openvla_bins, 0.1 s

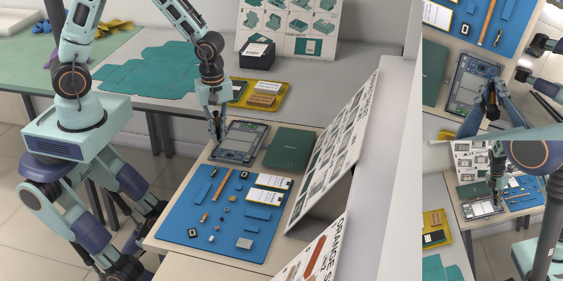R 20 -18 1419, 9 82 57, -96 21 -16, 11. Base. Camera 1642, -8 -82 -57

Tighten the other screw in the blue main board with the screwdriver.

129 128 128 125 93 104 11 128 128 128
